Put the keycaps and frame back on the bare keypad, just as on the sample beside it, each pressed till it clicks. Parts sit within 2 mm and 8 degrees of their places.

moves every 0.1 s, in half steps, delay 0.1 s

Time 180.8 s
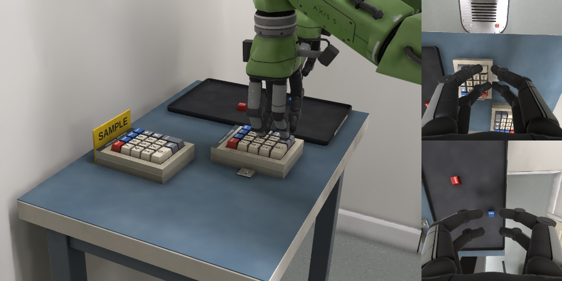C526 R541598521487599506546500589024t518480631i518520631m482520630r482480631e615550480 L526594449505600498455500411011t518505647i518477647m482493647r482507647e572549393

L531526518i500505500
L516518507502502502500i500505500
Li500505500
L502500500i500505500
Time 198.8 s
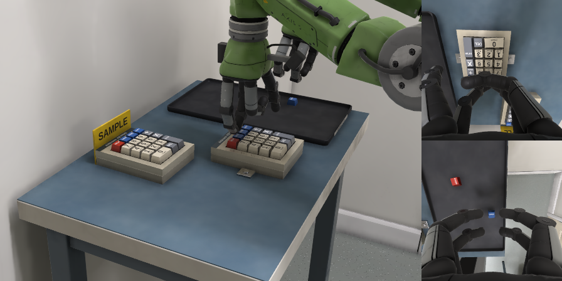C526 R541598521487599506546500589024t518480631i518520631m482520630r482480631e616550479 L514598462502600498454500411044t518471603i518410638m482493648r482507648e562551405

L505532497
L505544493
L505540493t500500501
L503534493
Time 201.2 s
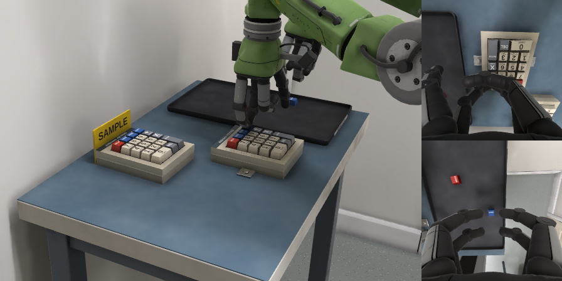C526 R542598521486599507546500589024t518480631i518520631m482520630r482480631e615550480 L519601470500600501454501411044t518471603i518410638m482494646r482507646e562552409

hold
hold
L499506494t500500501r500498501
L497480497t500499500m500501500r500499500
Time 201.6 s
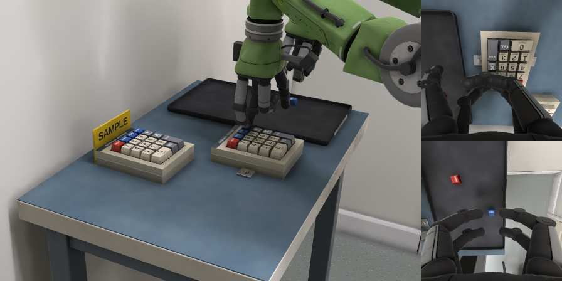C526 R542598521487599506546500589024t518480631i518520631m482520630r482480631e616550480 L519600470501600499454500411045t518471603i518410638m482493647r482507647e562552408

L498464500t500501500m500500499r500501500
L495456495t500514521i500506504m500491499r500510499
L482462467499500494500t500531535i500510506m500484500r500515500
L459466440498498490500t500540537i500512507
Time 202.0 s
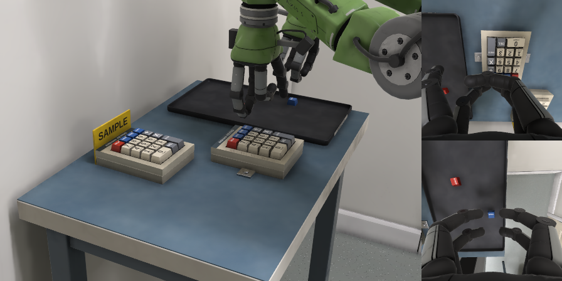C526 R541598522487599506546500589024t518480631i518520631m482520630r482480631e616550480 L517593468503600499454500411052t518482621i518414641m482487646r482514646e560550409

L438474418498498484500t500534523i500510505
L425484406498500482500t500523511i500507503r500504500
L420490401498500482500t500512505
L422492401496500482500t500507502i500503501
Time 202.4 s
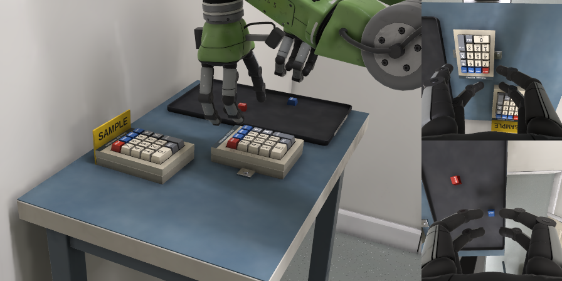C526 R541598521487599506546500589024t518480631i518520631m482520630r482480631e616550480 L503589450515599498455505411078t518518645i518424646m482478647r482522647e553544406

L424494400496500484500t500504502i500504501
L426494402496500484500t500503501i500505501
L434496410497500486500i500505500
L444496425497500488500i500504500
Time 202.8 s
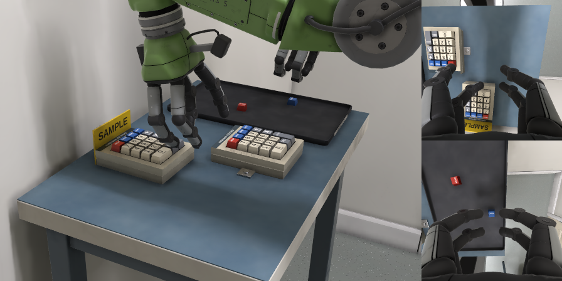C526 R541598521487599506546500589024t518480631i518520631m482520630r482480631e616550479 L488588430527596497456509411077t518523647i518430647m482477647r482523647e542536403

L456498444498500492500i500504500
L471498462499500494500i500504500
L487500478i500504500
Li500504500e492454500
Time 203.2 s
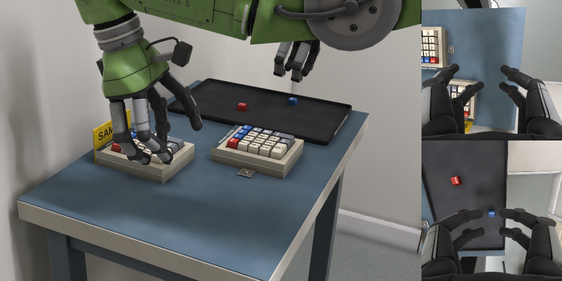C526 R541598521487599506546500589024t518480631i518520631m482520630r482480631e616550479 L481588421533594496457511410072t518523647i518435647m482477647r482523647e535532401

Li500504500
Li500505500e496456501
Li500505500
Li500505500
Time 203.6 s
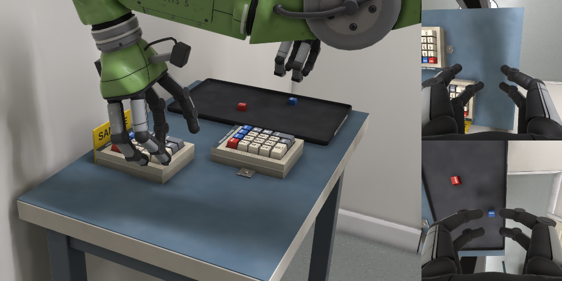C526 R541598521487599506546500589024t518480631i518520631m482520630r482480631e616550479 L481588421532595496457511410065t518523647i518442647m482477647r482523647e535532401

Li500505500
Li500505500
L502498500i500505500
Li500505500
Li500505500
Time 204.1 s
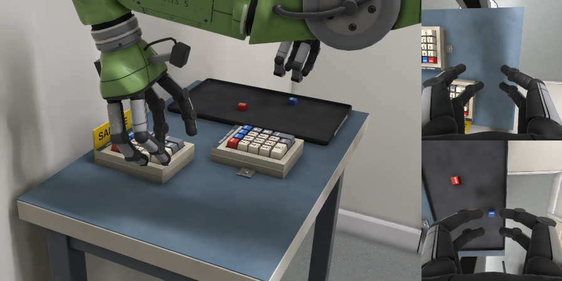C526 R541598521487599506546500589024t518480631i518520631m482520630r482480631e616550479 L481588421532595496457511410059t518523647i518448647m482477647r482523647e535532401

Li500505500
Li500505500
Li500505500
Li500505500
Li500505500
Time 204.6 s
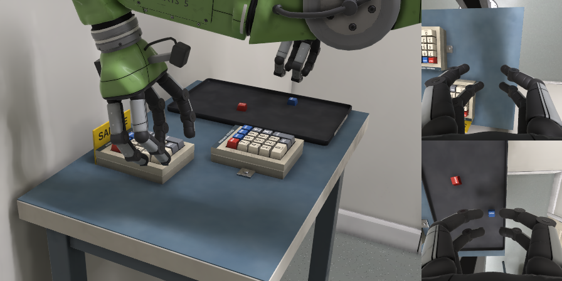C526 R541598521487599506546500589024t518480631i518520631m482520630r482480631e616550479 L481588421532595496457511410053t518523647i518453647m482477647r482523647e535532401

Li500505500
Li500505500
Li500505500
Li500505500
